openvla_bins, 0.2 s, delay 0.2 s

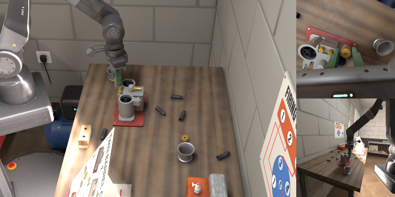R -121 -75 1468, 0 74 67, -38 -62 69, 33. Base. Camera 1028, 0 -75 -67

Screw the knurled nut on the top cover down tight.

128 128 128 128 64 72 76 128 128 128
